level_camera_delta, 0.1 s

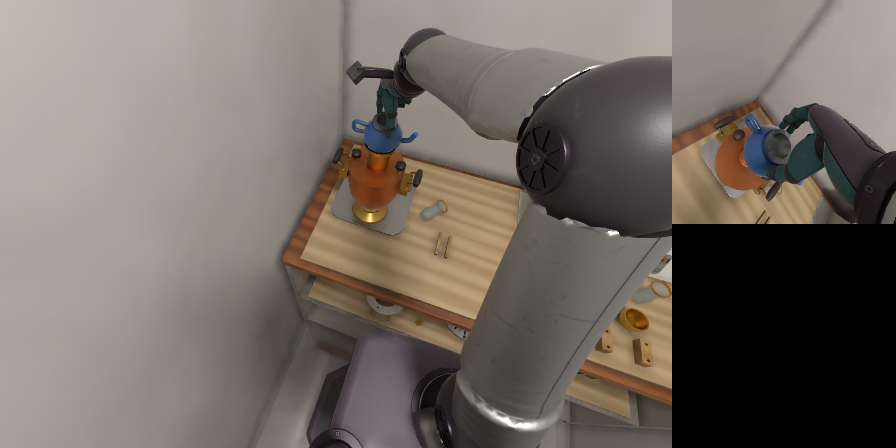R 114 479 560, 0 100 -1, -6 1 100, 62, tips 15 7 125, 24 84 125, 6 84 126, -10 41 57, -22 42 51. Base. Camera 856, 0 86 51, 100 0 0

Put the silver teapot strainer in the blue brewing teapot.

R500500500500500500507t500499500i500504500m500504500r500499505l501498504 B500500500
